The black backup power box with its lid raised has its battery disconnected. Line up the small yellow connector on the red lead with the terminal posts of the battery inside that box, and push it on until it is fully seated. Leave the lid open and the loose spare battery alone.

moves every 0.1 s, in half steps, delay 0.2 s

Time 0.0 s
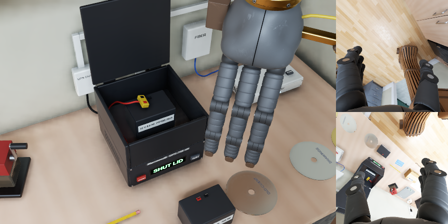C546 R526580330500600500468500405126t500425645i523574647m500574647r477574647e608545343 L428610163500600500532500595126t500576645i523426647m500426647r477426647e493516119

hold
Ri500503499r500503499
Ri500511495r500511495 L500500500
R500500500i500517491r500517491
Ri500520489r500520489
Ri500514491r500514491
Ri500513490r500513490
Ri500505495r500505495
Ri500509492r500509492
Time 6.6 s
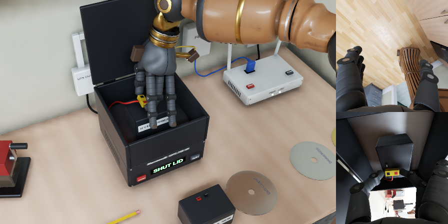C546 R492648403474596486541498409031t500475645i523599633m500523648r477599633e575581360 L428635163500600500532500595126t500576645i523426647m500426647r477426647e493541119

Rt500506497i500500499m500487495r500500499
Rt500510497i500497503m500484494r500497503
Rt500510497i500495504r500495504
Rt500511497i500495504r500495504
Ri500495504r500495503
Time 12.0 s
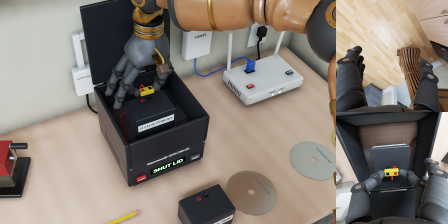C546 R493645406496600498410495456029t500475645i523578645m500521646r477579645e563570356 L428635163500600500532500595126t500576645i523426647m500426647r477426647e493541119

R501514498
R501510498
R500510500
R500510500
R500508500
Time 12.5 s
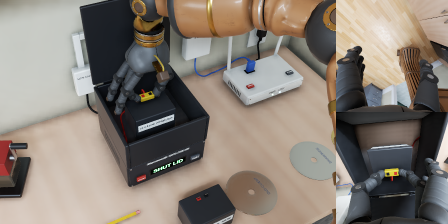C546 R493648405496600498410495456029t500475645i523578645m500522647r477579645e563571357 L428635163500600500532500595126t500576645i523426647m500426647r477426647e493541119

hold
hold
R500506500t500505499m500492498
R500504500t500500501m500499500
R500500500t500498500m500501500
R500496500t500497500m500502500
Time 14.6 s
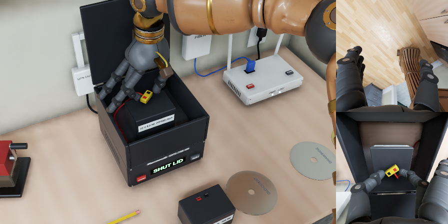C546 R493646406497600498420496440028t500476645i523602630m500522647r477602630e562570356 L428635163500600500532500595126t500576645i523426647m500426647r477426647e493541120

R500500500501462498500t500505499i500499500m500492498r500500499
R500500500501462498500t500510497i500496503m500484494r500497502
R500500500501466498500t500514495i500494505m500478491r500494505
R501500503503480499500t500510496i500494505m500482492r500493505
R501502503502492501500t500509497i500494505m500484494r500495504
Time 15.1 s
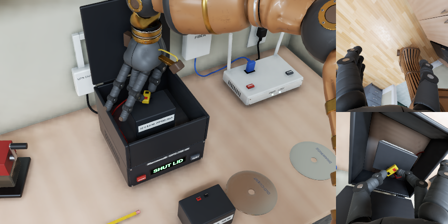C546 R493646405499600498444497417019t500481644i523600631m500518646r477598634e560569356 L428635163500600500532500595126t500576645i523426647m500426647r477426647e493541119

R502504501t500507497i500494505m500486495r500496502
R502506501500504500500t500506498i500493505m500487496r500499501
R501508503498516499500i500493504m500488496
R501508503498528499500t500505498i500495503m500489496r500496502
R501508503500534500500i500495503r500499501
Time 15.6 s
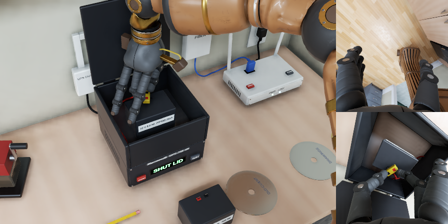C546 R493646405499600498445498416019t500481644i523589639m500518646r477590639e560570356 L428635162500600500532500595126t500576645i523426647m500426647r477426647e493541119

R501508503500536500500i500493504m500490497
R501508503500536500500i500494503m500489496r500503498
R501508503500536500500t500506498m500488496
R501508503500536500500i500497501m500487495
R502508501500536500500t500507498i500497501m500486495
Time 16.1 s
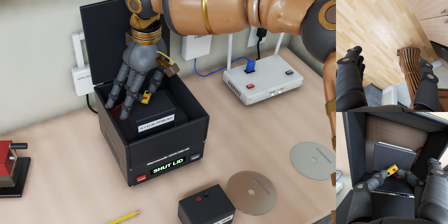C546 R493646405498600499424498436019t500481644i523582644m500518646r477587641e561570356 L428635162500600500532500595126t500576645i523426647m500426647r477426647e493541119

R504510502500536500500i500497501m500485495
R504510502498534499500t500507498 L499498502
R501512503498522499500 L499498502
R501516503
R501522503
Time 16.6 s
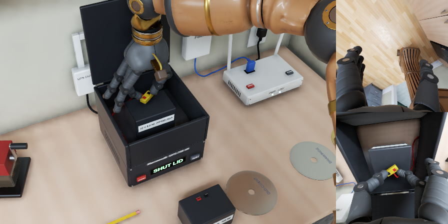C546 R493646405498600499407497462019t500482644i523578645m500519646r477586642e561570356 L428635162500600500532500595126t500576645i523426647m500426647r477426647e493541119

R501528503
R501530503
R505532504
Rt500509497m500484495
R503532504t500510497m500482494
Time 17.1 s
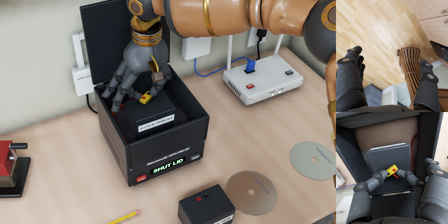C546 R493647405497600500407497464019t500481644i523578645m500518645r477586642e561570356 L428635162500600500532500595126t500576645i523426647m500426647r477426647e493541119

Rt500511496m500479492
Rt500512496
R503528504t500511496r500504497
R503516504t500504498i500506497m500488496r500507495
R503500504t500490501i500514492m500506501r500508494
R504490502t500480501i500519489m500518501r500514490
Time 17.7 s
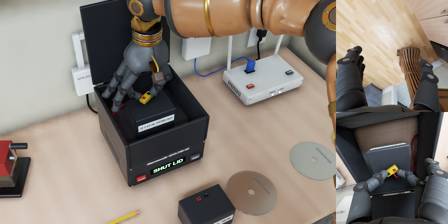C546 R493647405497600500407497464019t500481644i523579644m500518645r477586642e562570356 L428636162500600500532500595126t500576645i523426647m500426647r477426647e493541119

R505478498t500478501i500515490m500521501r500512491
R509462482t500484501i500511492
R514454467t500492500i500508494m500508500r500505496
R522458453m500502500r500504497
R531466439t500499500r500504496
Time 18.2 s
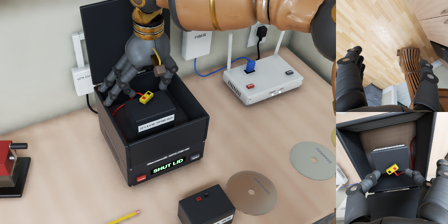C546 R495638401498600499407498464059t500461645i523601630m500538646r477598633e567568355 L428635163500600500532500595126t500576645i523426647m500426647r477426647e493541119

R537476431r500504496
R538484429 L502500501
R532492438r500502498
R522496453
R512500475
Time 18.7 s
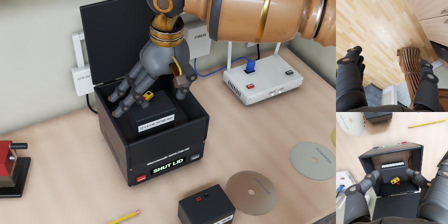C546 R504633383497600500407497464060t500461645i523603629m500538646r477598634e587582358 L428635163500600500532500595126t500576645i523426647m500426647r477426647e493541119

R504502491r500502498
hold
hold
Rr500504497
hold
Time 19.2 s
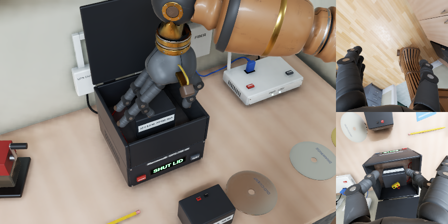C546 R505633381498600499407498464060t500461645i523603629m500538646r477595635e588588360 L428635163500600500532500595126t500576645i523426647m500426647r477426647e493541119

R496502509500496500500t500505500m500495500r500507494
R489504524500488500500
R482508538500478500500t500505500m500495500
R474512550500472500500t500505500m500495500
R471514557500468500500m500494499
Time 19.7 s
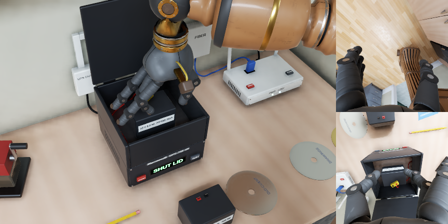C546 R503634386498600499411498455052t500464645i523603629m500534647r477600631e585579358 L428635163500600500532500595126t500576645i523426647m500426647r477426647e493541119

R472516560499466502500m500498500
R473520556501468503500t500505499i500499501m500493499r500501499
R474528554501468503500t500501500i500500499m500501501r500502498
R479534543501470503500 L500500500
R488536530502478501500r500503497 L497500501
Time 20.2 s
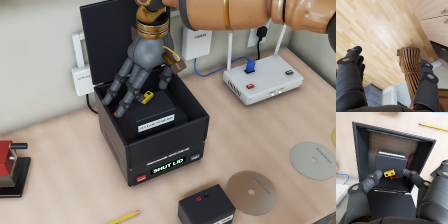C546 R495640401498600497429497430041t500469645i523602629m500528646r477600631e565568355 L429635162500600500532500595126t500576645i523426647m500426647r477426647e493541120

R496530514502484501500i500504497
R500522504500488500500i500504496
R503516499500490500500
R499510497i500501499
R498506499500496500500
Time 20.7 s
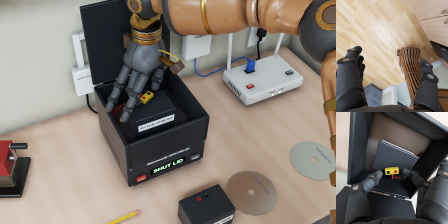C546 R493648405498600497441497419044t500468645i523603629m500530647r477600631e560570356 L428635163500600500532500595126t500576645i523426647m500426647r477426647e493541119

R500502500500498500500
hold
Rt500499500
hold
Rt500508500m500491500r500502498
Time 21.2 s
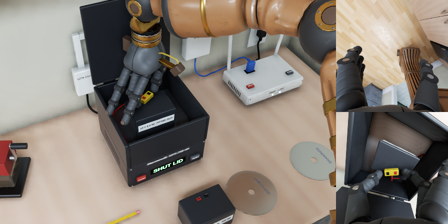C546 R493648405498600497442497419044t500468645i523603629m500530647r477600631e560570356 L428635163500600500532500595126t500576645i523426647m500426647r477426647e493541119

Rt500512500m500487500
Rt500512500m500487499
Rt500507500m500494499
Rt500503499i500499501m500494498
Rt500507497i500495504m500487495r500500499
Rt500511495i500494505m500480492r500497503
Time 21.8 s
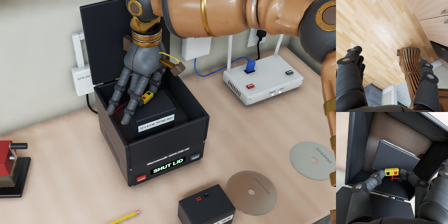C546 R493648406499600498442497419030t500475646i523602629m500523647r477599632e560570356 L428635163500600500532500595126t500576645i523426647m500426647r477426647e493541119

Rt500512496i500494505r500494504
Rt500513496i500494505m500481493r500494504
Ri500494505r500494504
Ri500493505r500493504
Ri500493505r500493504
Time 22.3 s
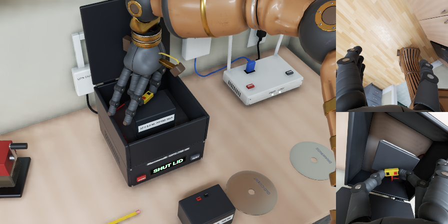C546 R493648405499600497442497419029t500475645i523595636m500521647r477592638e560570356 L428635163500600500532500595126t500576645i523426647m500426647r477426647e493541119

Rr500493504
Ri500495503r500493504
R500496500i500497502r500493504
R500494500
R500492500
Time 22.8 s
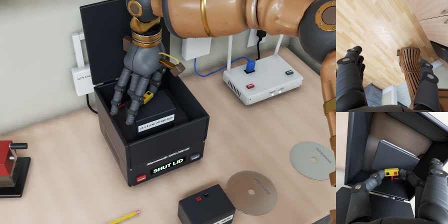C546 R493648405498600497442497419029t500475645i523586641m500521647r477585642e560570356 L428635163500600500532500595126t500576645i523426647m500426647r477426647e493541119

R500490500
R500488500
Ri500501499r500497501
hold
hold
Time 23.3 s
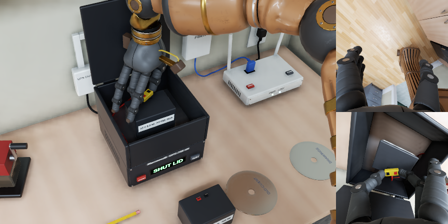C546 R493647405498600497442497419029t500475645i523586642m500521647r477579645e560570356 L428635162500600500532500595126t500576645i523426647m500426647r477426647e493541119

R500500500500508500500i500498501r500499500
R501498498500518500500
R501496498500526500500i500496502
R501496498500528500500
R500496500500530500500
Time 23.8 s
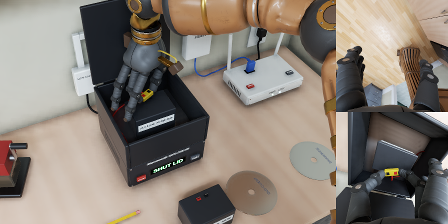C546 R493646405498600497432497426029t500475645i523585642m500521647r477577645e561570356 L428635163500600500532500595126t500576645i523426647m500426647r477426647e493541119

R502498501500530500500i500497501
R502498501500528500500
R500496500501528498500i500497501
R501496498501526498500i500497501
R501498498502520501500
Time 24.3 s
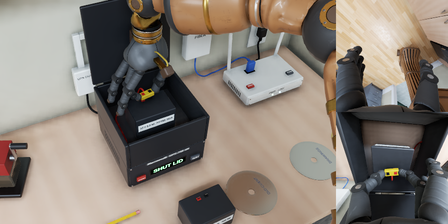C546 R493646406498600498413498451029t500475645i523580644m500521647r477577645e561570356 L428635163500600500532500595126t500576645i523426647m500426647r477426647e493541119

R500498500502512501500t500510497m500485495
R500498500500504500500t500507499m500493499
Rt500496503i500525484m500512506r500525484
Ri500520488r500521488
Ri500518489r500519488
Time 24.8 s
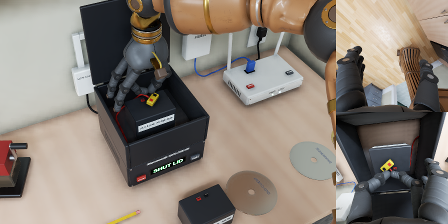C546 R493645405498600499410498457003t500486643i523589639m500507644r477588639e561569356 L428635163500600500532500595126t500576645i523426647m500426647r477426647e493541119

Rt500496502i500509493m500507502r500509493
R502498501502492501500t500489501m500512501
R503494499503480504500t500484500m500517500
R504492497505474504500
R505492498505470504500t500490500m500509500
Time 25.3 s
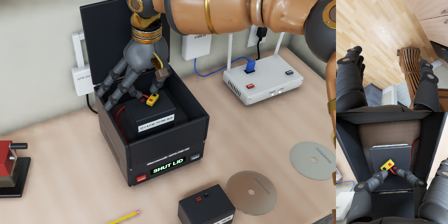C546 R493645405497600500413497451029t500476645i523602629m500523647r477602630e563570356 L428635163500600500532500595126t500576645i523426647m500426647r477426647e493541119

R508494497505468504500
R510498498505466504500
R510500498505466504500
R508500497505468504500
R508500497505468504500
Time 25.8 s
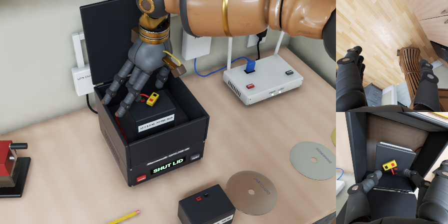C546 R495644405492600503433497426047t500467645i523603629m500532647r477602629e571573357 L428635163500600500532500595126t500576645i523426647m500426647r477426647e493541119

R510500498505468504500
R508500497505472504500
R507500499503478504500
R505500498501486503500
hold
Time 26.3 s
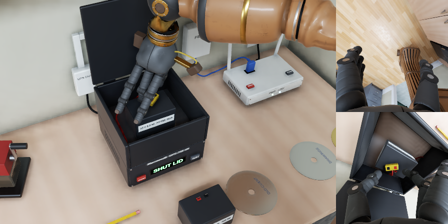C546 R497644404486599504456497410047t500467645i523603629m500532647r477602629e579580359 L428635163500600500532500595126t500576645i523426647m500426647r477426647e493541119

hold
R501508498502502501500
R501516498
R501518498501502503500
R498514499501502503500
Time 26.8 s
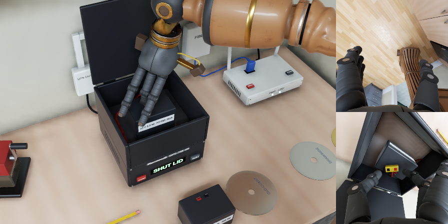C546 R497646404485599505457498410047t500467645i523603629m500532647r477603629e581584360 L428635163500600500532500595126t500576645i523426647m500426647r477426647e493541119

R498508499
R501504498
hold
hold
hold
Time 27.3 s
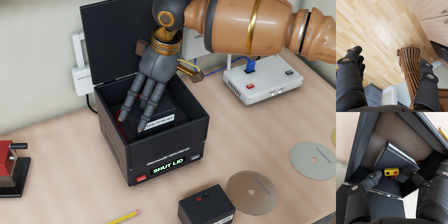C546 R497648404484599505457498410047t500467645i523603629m500532647r477603629e582587361 L428635163500600500532500595126t500576645i523426647m500426647r477426647e493541119

Rt500504500m500495500
Rt500512500m500488500
Rm500488500
Rt500512500m500488500
Rt500502499m500496499
Rt500504498i500498502m500491496r500497503
Rt500508497i500494505m500485494r500494505
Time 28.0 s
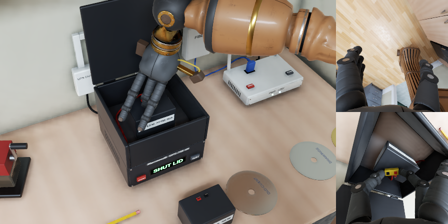C546 R497648404484599505457498410030t500475646i523603629m500523648r477603629e582587361 L428635163500600500532500595126t500576645i523426647m500426647r477426647e493541119

Rt500509497i500492506
Rt500511497i500493506m500485495r500494505
Ri500494505r500494505
Ri500493505r500494505
Rt500510497r500493505
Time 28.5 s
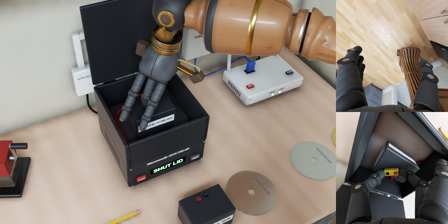C546 R497648404484599505457498410029t500475645i523595635m500521646r477596634e582587361 L428635163500600500532500595126t500576645i523426647m500426647r477426647e493541119

hold
R500498500i500496502
R500492500i500495503r500498501
R500486500500502500500
R500482500498512499500i500495503r500498501
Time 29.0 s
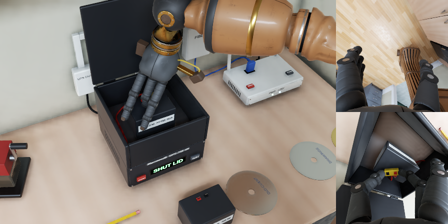C546 R497648404484599505457497410029t500475645i523587641m500521646r477589640e582587361 L428635163500600500532500595126t500576645i523426647m500426647r477426647e493541119

R500482500496522498500r500497502
R497488501495526497500i500498501r500496502
R495492502494528495500
R492494503494530495500
R492494503494532495500i500499500r500497501
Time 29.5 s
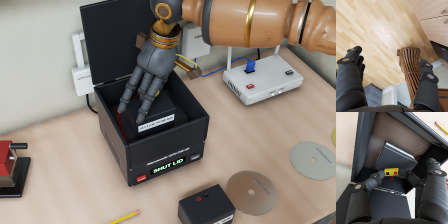C546 R496644404487599504442496419029t500475645i523582644m500521646r477585642e578579359 L428635163500600500532500595126t500576645i523426647m500426647r477426647e493541119

R492496503494532495500
R491498505493530497500r500497502
R491500505493530497500i500498501r500496502
R491502505494530495500
R494500504495526496500i500497501r500499500
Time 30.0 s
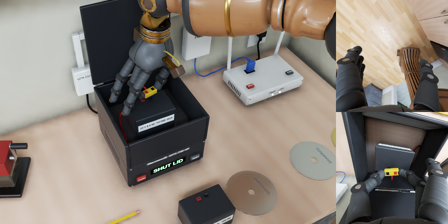C546 R494644405493600501420494440029t500475645i523581644m500521646r477581644e568571357 L428635163500600500532500595126t500576645i523426647m500426647r477426647e493541119

R495500502496520498500r500499500
R497500501498510499500
hold
R503498499500500500500
hold
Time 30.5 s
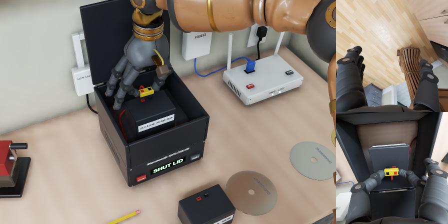C546 R493644406496600498410495456029t500475645i523577645m500521646r477578645e563570356 L428635163500600500532500595126t500576645i523426647m500426647r477426647e493541119

R500500500
R500506500502502496500
R500512500503504495500
R500512500502502496500
R500512500501500498500
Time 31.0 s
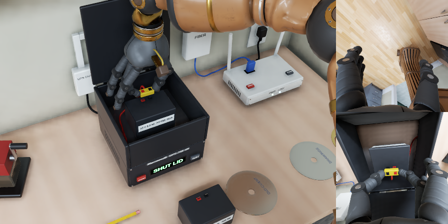C546 R493645406497600499410497457029t500475645i523577645m500521646r477578645e561569356 L428635163500600500532500595126t500576645i523426647m500426647r477426647e493541119

R501510498
R501508498
R502508501
R502510501
R500506500
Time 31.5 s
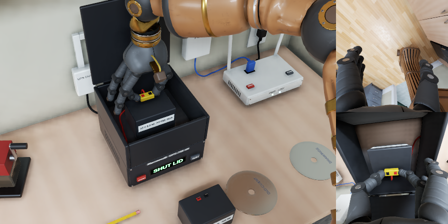C546 R493648406499600499410498457029t500475645i523577645m500521646r477578645e561570356 L428635163500600500532500595126t500576645i523426647m500426647r477426647e493541119

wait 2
R500504500t500507498m500489497
R500500500t500502499m500496499
R500498500t500499500m500501500
R500496500t500498500m500502500
R500488500t500497500m500503500
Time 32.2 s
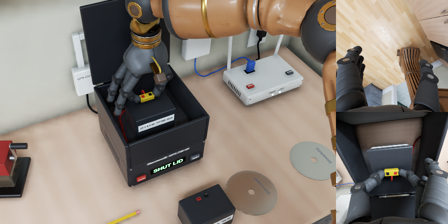C546 R493648406499600499410498457031t500474645i523577645m500522646r477578645e561570356 L428635163500600500532500595126t500576645i523426647m500426647r477426647e493541119

R500484500t500497500m500503500
R501488498
Rt500499500i500510495m500503500r500510495
Ri500517491r500514492
Ri500518489r500514492
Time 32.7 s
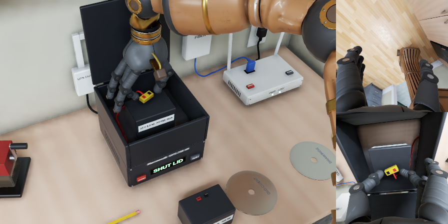C546 R493646405498600500410498457038t500471645i523582643m500527647r477582643e561569356 L428635163500600500532500595126t500576645i523426647m500426647r477426647e493541119

R502500501500498500500i500513491r500513491
R500500500500486500500i500510492r500511492
R500500500500474500500i500507494r500509493
R500500500500470500500i500505496
R500500500500468500500r500504497
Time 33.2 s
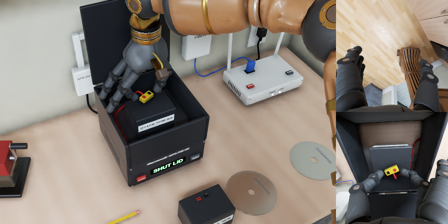C546 R493646406499600499416498446039t500471645i523600631m500528647r477599632e561569356 L428635163500600500532500595126t500576645i523426647m500426647r477426647e493541119

R500500500500468500500
R500500500500468500500
R500500500500474500500
R500500500500480500500
hold
